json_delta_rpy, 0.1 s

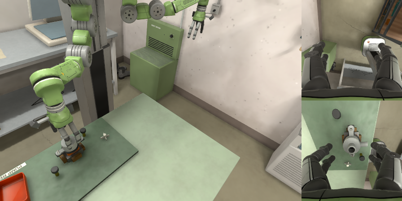R 291 -538 141, 0 0 -100, -98 20 0, 95, tips 18 -55 147, 18 55 147, -18 55 147, -18 -55 147. L 418 474 287, 0 0 -100, 0 -100 0, 126, tips 18 74 147, 18 -74 147, -18 -74 147, -18 74 147. Base. Camera 775 -781 745, -35 67 -65, 85 52 8

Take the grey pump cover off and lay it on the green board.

{"right": {"position": {"x": 0.3, "y": -0.4, "z": -6.9}, "rotation": {"roll": -0.1, "pitch": 0.1, "yaw": 0.1}, "grip": 0.57, "thumb": {"thumb_x": 0.0, "thumb_y": 3.0, "thumb_z": 0.0}, "index": {"index_x": 0.0, "index_y": -3.8, "index_z": 0.0}, "middle": {"middle_x": 0.0, "middle_y": -3.9, "middle_z": 0.0}, "ring": {"ring_x": 0.0, "ring_y": 3.9, "ring_z": 0.0}}}
